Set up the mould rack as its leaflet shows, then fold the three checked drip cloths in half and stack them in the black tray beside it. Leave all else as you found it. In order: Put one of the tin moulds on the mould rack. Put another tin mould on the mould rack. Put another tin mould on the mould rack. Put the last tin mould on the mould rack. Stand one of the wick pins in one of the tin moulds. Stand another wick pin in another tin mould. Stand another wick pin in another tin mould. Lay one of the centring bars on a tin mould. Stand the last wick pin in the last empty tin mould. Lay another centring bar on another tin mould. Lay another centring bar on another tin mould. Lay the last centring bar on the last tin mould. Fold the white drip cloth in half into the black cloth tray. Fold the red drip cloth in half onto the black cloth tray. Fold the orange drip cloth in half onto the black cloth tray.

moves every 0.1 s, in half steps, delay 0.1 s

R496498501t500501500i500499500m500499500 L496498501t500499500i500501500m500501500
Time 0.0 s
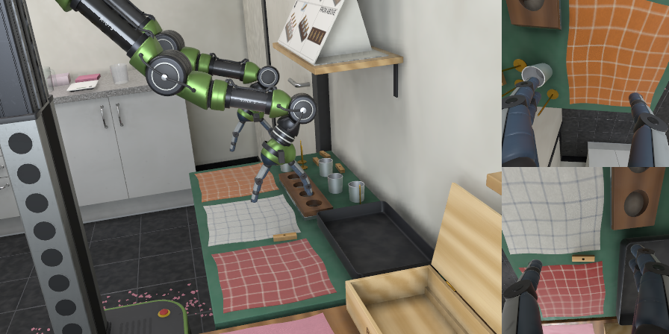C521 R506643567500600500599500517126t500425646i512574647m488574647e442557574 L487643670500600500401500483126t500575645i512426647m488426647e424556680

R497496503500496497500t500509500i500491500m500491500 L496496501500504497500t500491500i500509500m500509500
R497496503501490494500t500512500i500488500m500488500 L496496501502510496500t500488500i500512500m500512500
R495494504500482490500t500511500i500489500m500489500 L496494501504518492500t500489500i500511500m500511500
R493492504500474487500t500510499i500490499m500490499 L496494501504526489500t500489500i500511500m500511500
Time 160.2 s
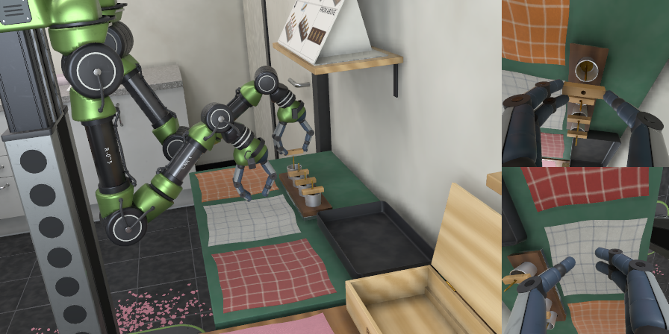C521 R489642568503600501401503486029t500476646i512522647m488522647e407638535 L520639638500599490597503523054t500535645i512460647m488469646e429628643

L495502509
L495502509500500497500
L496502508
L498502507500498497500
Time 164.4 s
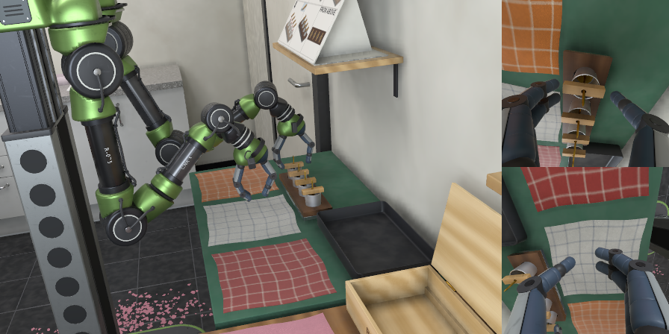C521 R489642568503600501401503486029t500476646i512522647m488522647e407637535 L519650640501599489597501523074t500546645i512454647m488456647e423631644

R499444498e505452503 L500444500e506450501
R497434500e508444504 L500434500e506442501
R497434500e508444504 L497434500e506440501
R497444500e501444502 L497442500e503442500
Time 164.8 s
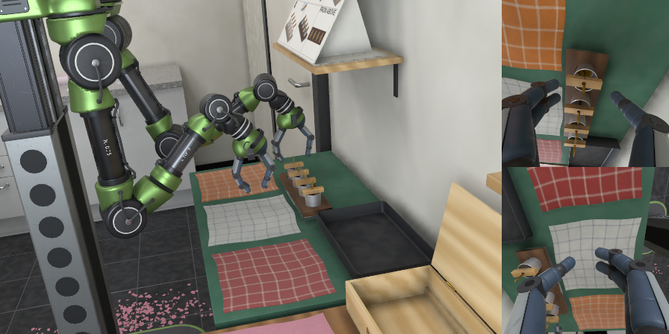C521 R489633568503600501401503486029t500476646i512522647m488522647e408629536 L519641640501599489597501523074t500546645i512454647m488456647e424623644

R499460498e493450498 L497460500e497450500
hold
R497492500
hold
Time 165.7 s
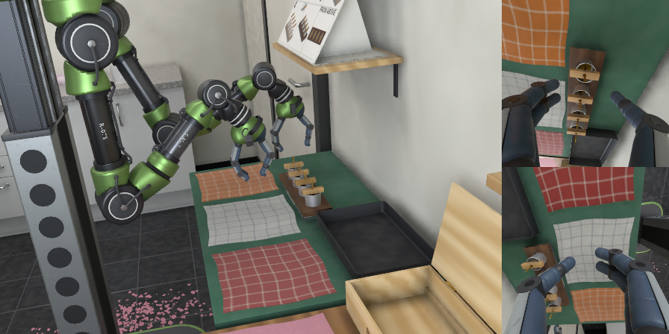C521 R489627568503600501401503486029t500476646i512522647m488522647e407623535 L519635640501599489597501523074t500546645i512454647m488456647e423616643

B485480500
B477468500
B472463500
B474465500
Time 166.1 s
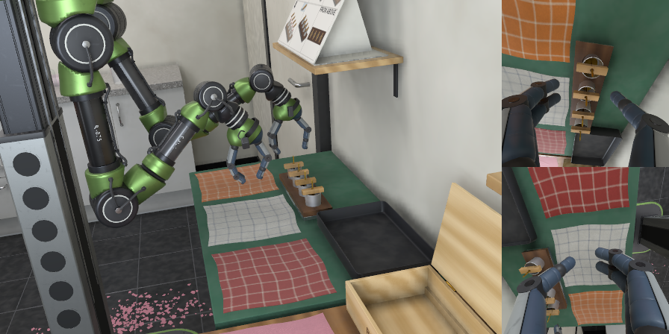C521 R484627559503600500401503486029t500476646i512522647m488522647e400623523 L514636631501599489597501523074t500546645i512454647m488456647e417617631

B481475500
hold
hold
hold
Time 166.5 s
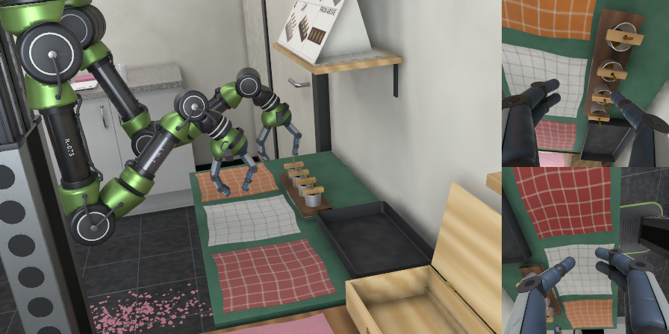C521 R478627547504600502401504486029t500476646i512522647m488522647e398623516 L508634619502599490597500523074t500546645i512454647m488456647e413616624

hold
hold
hold
hold
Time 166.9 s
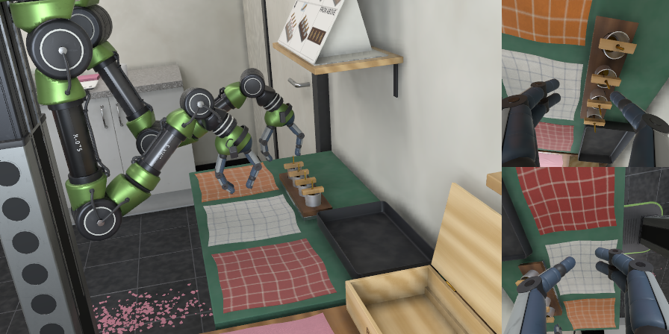C521 R480627550503600501401503486029t500476646i512522647m488522647e397623516 L510635622501599489597501523074t500546645i512454647m488456647e413617624

hold
hold
hold
hold
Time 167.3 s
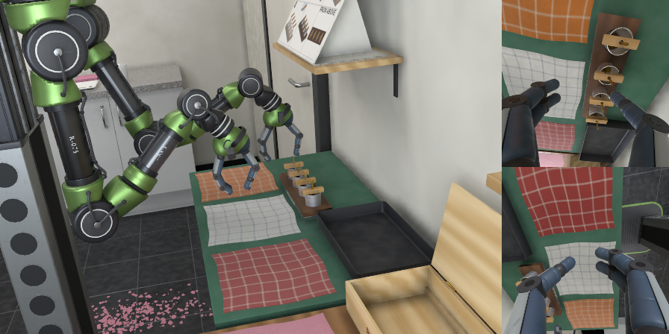C521 R479627549503600501401503486029t500476646i512522647m488522647e397623516 L509635621501599489597501523074t500546645i512454647m488456647e413616624

hold
R497500500t500499500i500501500m500501500 Lt500499500m500501500
R500508503t500493500i500507500m500507500 L487500497503502500500t500490500i500509500m500509500
R504516507 L475502495506504501500t500488500i500511500m500512500
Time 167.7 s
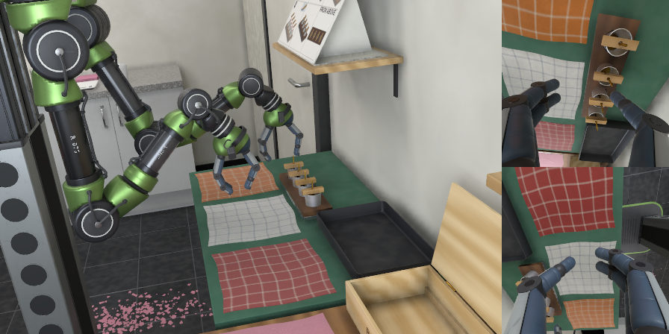C521 R479627549503600501401503486029t500476646i512523647m488523647e397623516 L509635621501599489597501523073t500546645i512454647m488456647e413617624

R506530513 L458506490508506501500t500488500i500512500m500512500
R507540518498500501500t500498500 L445508486511508501500t500499500i500503500m500501500
R506550521500500503500 L435514484513510500500t500496499i500503499m500503499
R508554522 L431520482513510500500t500497500i500504500m500504500
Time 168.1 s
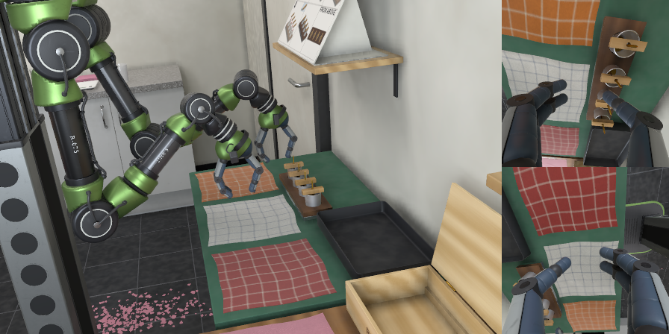C521 R480632551503600500401503486042t500470646i512529647m488529647e396623515 L503636620501600494598500520053t500535645i512465647m488466647e406619623

R509558524501502502500 L432530483508508501500t500495500i500505500
R510560525500502503500 L435538484507506502500i500505500
R510560525 L439544485t500497500m500502500
R512560524 L440550484t500499500
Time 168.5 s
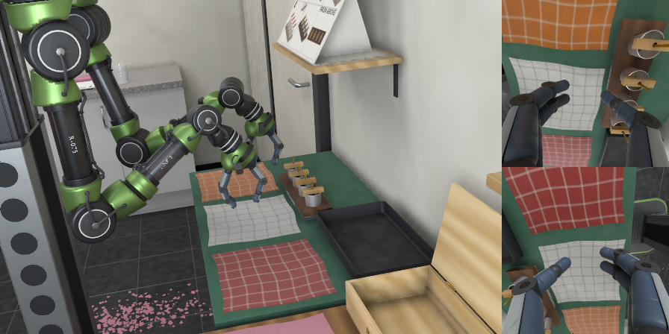C521 R482641555501600500401501487042t500470646i512529647m488529647e396623515 L492641617500600499599500516044t500531645i512470647m488470647e395622623

R511558522 L445552486
R508556522500500500500 L446554487
R507552518 L453552490
R504548515 L460552492
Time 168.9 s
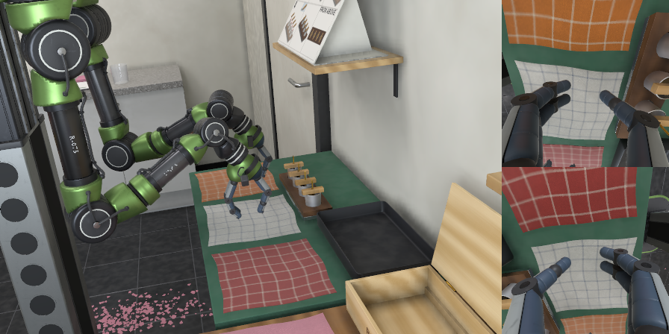C521 R484651559500600500401500487042t500470646i512529647m488529647e396623515 L484650615500600500599500515042t500530645i512471647m488471647e385623624

R504542512 L471548493
R502538509500500500500 L478544495
R501532507 L485536497
R501524504 L489528496
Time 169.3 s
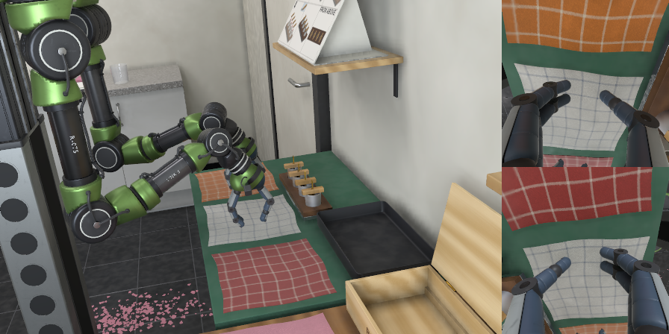C521 R485658561500600500401500487042t500470646i512529647m488529647e396623515 L479657614500600500599500515042t500530645i512471647m488471647e379623625

R500514503 L493516498
hold
L497502500
hold
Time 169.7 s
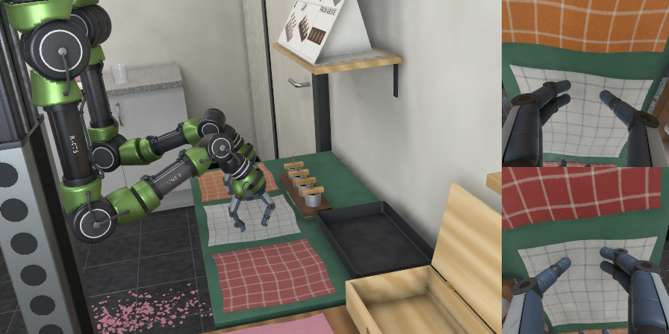C521 R485660561500600500401500487042t500470646i512529647m488529647e396623515 L478660613500600500599500515042t500530645i512471647m488471647e378623625

R497500500
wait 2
R500504500 L499502498
R498508501 L499508498
R498514501 L499514498
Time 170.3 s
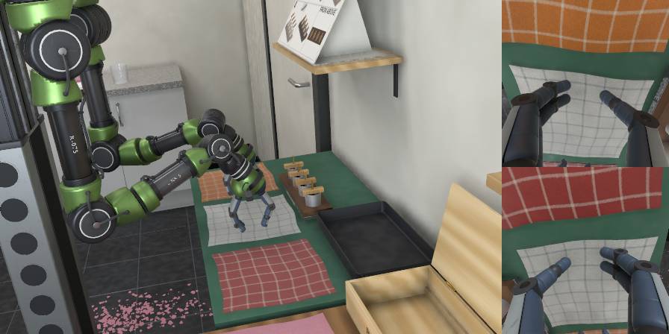C521 R485661561500600500401500487042t500470646i512529647m488529647e396623515 L478661613500600500599500515042t500530645i512471647m488471647e378623625

R498520501 L499520498502500499500
R498522501 L499522498
R498524501 L499524498
R497520500 L500520500
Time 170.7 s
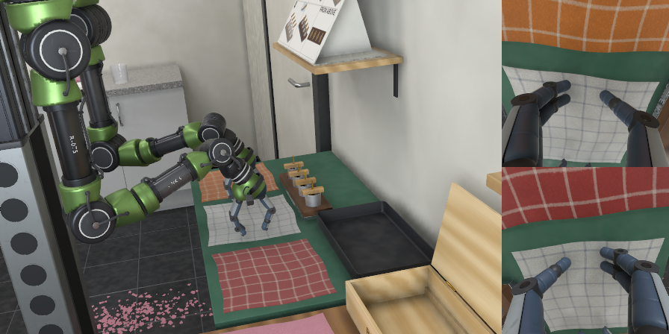C521 R485665561500600500401500487042t500470646i512529647m488529647e395623515 L478664613500600500599500515042t500530645i512471647m488471647e377623625

R497516500500502500500 L500518500
R498512501 L498512501
R498508501 L497508500
hold
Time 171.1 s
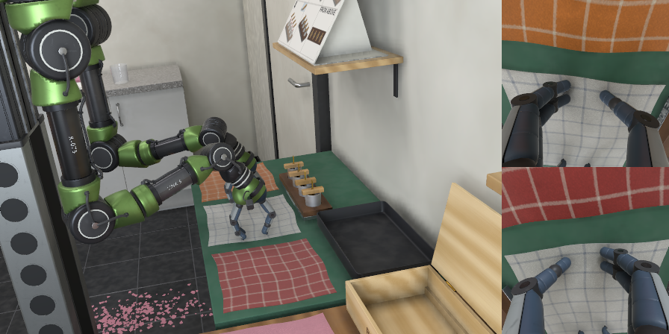C521 R485667562500600500401500488042t500470646i512530646m488529647e395623514 L479667613500600500599500515042t500530645i512471646m488471647e377623625

hold
hold
Rt500504500i500496500m500496500 L500502500t500496500i500504500m500504500
Rt500505500m500495500 Lm500505500
Rt500505500 Lt500495500
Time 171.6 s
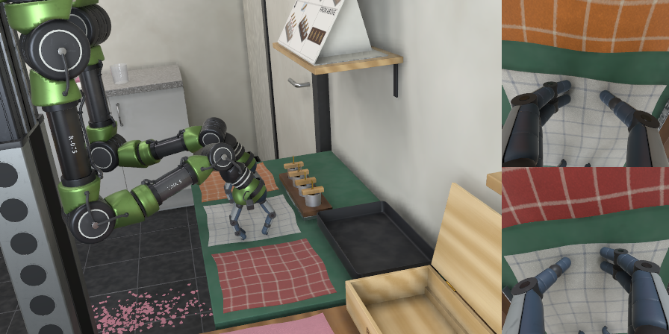C521 R485667561500600500401500488040t500471646i512529646m488529647e395623514 L478667613500600501599500515040t500529645i512471646m488472647e377623625

Rt500505500i500495500m500495500 Lt500495500i500505500m500505500
Rt500505500m500495500 Lt500495500i500505500m500505500
Rt500505500i500495500m500495500 Lt500495500i500505500
Rt500505500i500495500m500494500 Lt500495500i500505500m500501500
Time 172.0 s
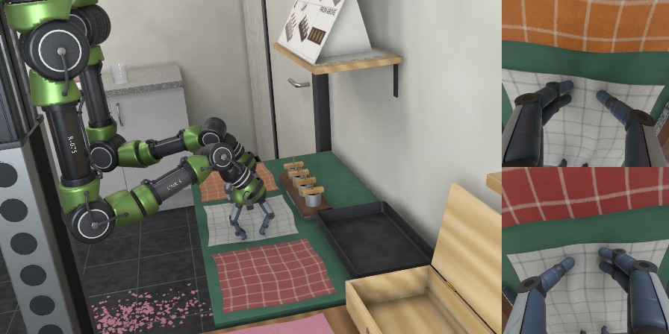C521 R485667562500600500401500488032t500477646i512526647m488527647e395623514 L478667613500600500599500515032t500523645i512476647m488472647e377623625

Rt500505500i500495500m500499500 Lt500495500i500505500
Rt500505500i500495500 Lt500495500i500505500
Rt500506500i500495500 Lt500495500i500505500
R500504500t500506500i500495500 Lt500495500i500506500
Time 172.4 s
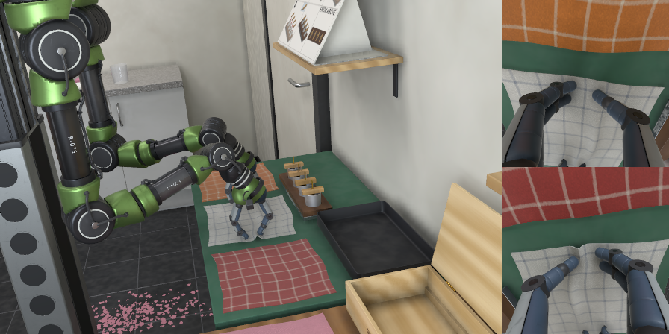C521 R485667562500600500401500488025t500482646i512521647m488528647e395623515 L478667613500600500599500515025t500518645i512479647m488472647e377623625

Rt500506500i500495500 Lt500495500i500501500
Rt500506500i500494500 Lt500495500
Rt500507499i500499499 Lt500495500
Rt500507499i500499499 Lt500495500
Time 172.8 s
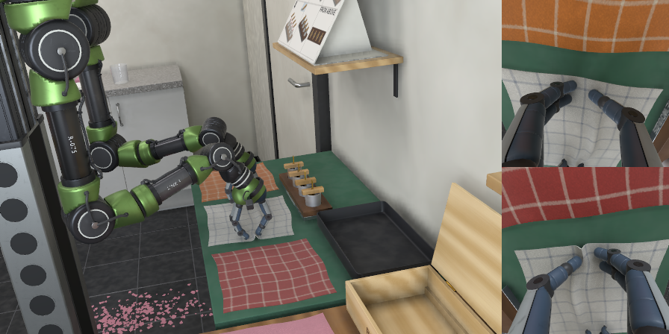C521 R485667562500600500401500488019t500487646i512521647m488527647e395623514 L478667613500600501599500515019t500512645i512479647m488473647e377623625

Rt500507499 Lt500495500
Rt500506500i500499500 Lt500495500
Rt500506500 Lt500495500
Rt500503498i500498499m500497499 Lt500495500
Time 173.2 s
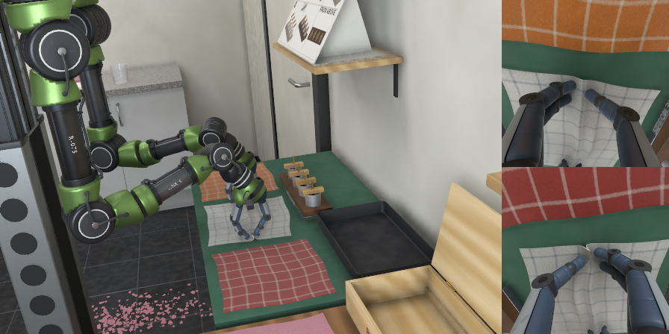C521 R485667562500600500401500488014t500493646i512521647m488528647e395623515 L478667613500600501599500515014t500507646i512478647m488473647e377623625

Rt500506497i500495499m500493499 Lt500499499m500502499
Rt500509495i500492498m500491498 Lt500496498i500506499m500505499
Lt500493496i500509497m500508498
Lt500492497
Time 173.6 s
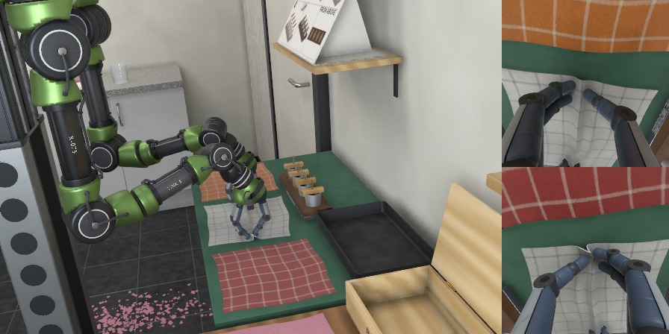C521 R485667562500600500401500488003t500499643i512517646m488522646e395623514 L478667613500600501599500515010t500504645i512478647m488475646e377623625

Ri500496499 Li500508498
hold
Lm500502500
Li500506499
Lt500496498m500502500
hold
Rt500506497i500493498m500495499 Lt500492496i500510497m500505499
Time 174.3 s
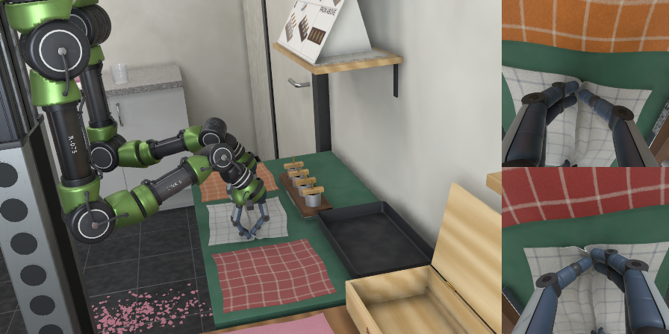C521 R485667562500600500401500488000t500501642i512516645m488520645e395623514 L479667613500600500599500515000t500499643i512483646m488481645e377623625

Rt500508496i500491497m500493498 Lt500490494i500512496m500507498
Rt500509496m500492498 Lt500490494m500507498
Ri500491497 Lt500490494
Lm500506498
hold
Rt500509495m500493498
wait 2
R499500498 L498500501
R499496498 L498496501
R499492498 L498492501
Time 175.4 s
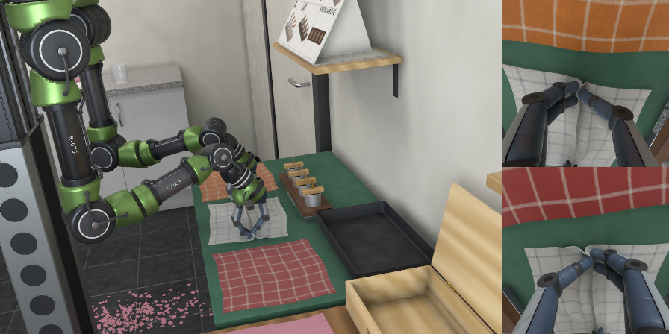C521 R485667562500600500401500488000t500502642i512515645m488518645e395623514 L478667613500600501599500515000t500498643i512483646m488483645e377623625

R497488500 L499490498
R497484500i500490497 L499484498
R497482500 L499480498
R497478500 L497476500
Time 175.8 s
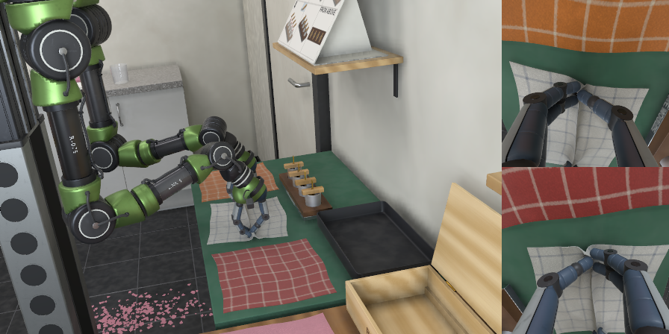C521 R485665562500600500401500488000t500502642i512515646m488517645e395623514 L479665613500600501599500515000t500497642i512485645m488483645e377623625

R499472498 L497472500
R499468498 L498468501
R499466498 L498466501
R497466500 L498466501
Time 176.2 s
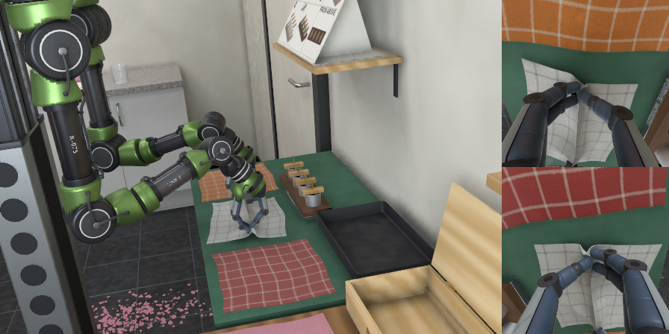C521 R485661561500600500401500488000t500502642i512515646m488517645e396623515 L478661613500600500599500515000t500497642i512485645m488483645e378623625

R498466501 L499466498
R498472501m500494498 L499470498
R500476500 L499476498
hold
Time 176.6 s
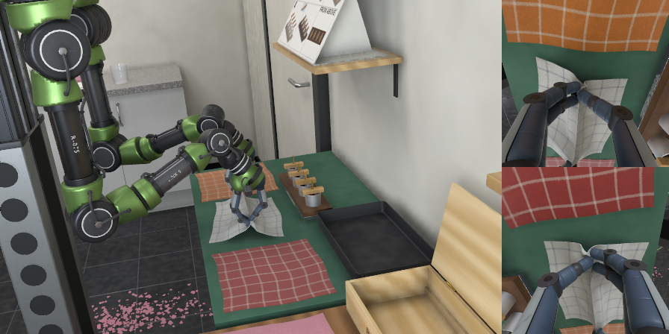C521 R485656562500600500401500488000t500502642i512515646m488517645e397623516 L478656613500600500599500515000t500497642i512485645m488483645e379623625

hold
hold
hold
R497492500 L498492501
R498484501 L498486501
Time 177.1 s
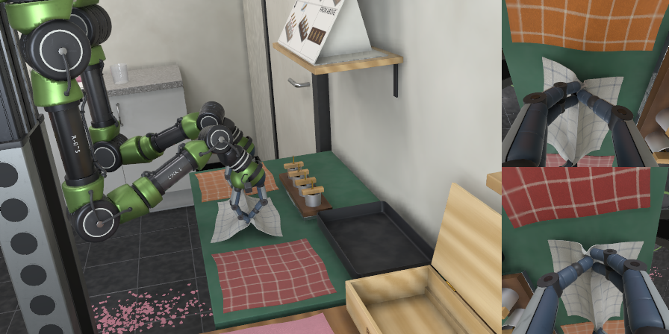C521 R485655561500600500401500488000t500502642i512515646m488517645e397623516 L478655613500600500599500515000t500497642i512485645m488483645e379623625

R500474500 L498476501
R500468500 L497470500
R500462500 L497462500
R500458500 L499458498
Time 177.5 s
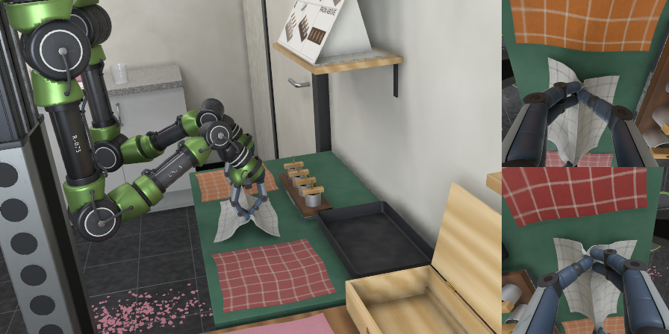C521 R485651562500600500401500488000t500502642i512515646m488517645e398623517 L478651613500600500599500515000t500497642i512485645m488483645e381623625

R500454500 L499456498
R502454499 L500454500499498498500
R504452499502498499500 L500454500
R507452499500498497500 L501452502500498497500
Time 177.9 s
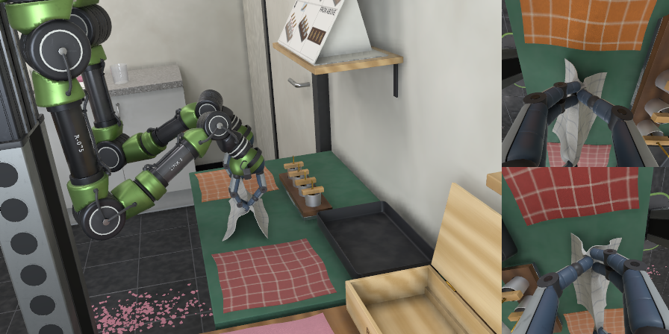C521 R486644562500600500401500488000t500502642i512515646m488517645e401623518 L479644613501600500599499516000t500497642i512485645m488483645e383623624

R510452502501498494500 L504452502501498494500
R513452503501496492500 L508450501502498493500
R514452501501496492500 L508452501501498492500
R514452501502496490500 L508452501501496492500
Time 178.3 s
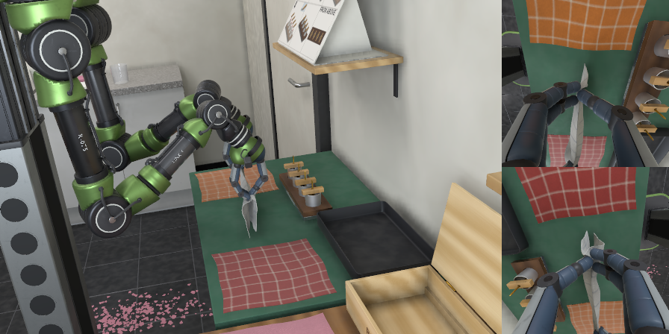C521 R488637562503600501401503486000t500502642i512515646m488517645e404623520 L480637613503600501599497517000t500497642i512485645m488483645e386623624

R516454500501496492500 L508454501501496492500
R514458501501496492500 L508458501501496492500
R511464501502498493500 L508464501501498492500
R508472501502498493500 L506472501
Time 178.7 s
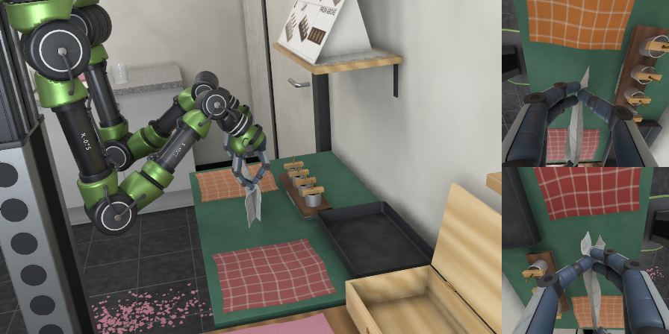C521 R490629562508600502402508484000t500502642i512515646m488517645e407622522 L482630614508600501598492519000t500497642i512485645m488483645e389622623

L503482500
hold
R500496500
hold
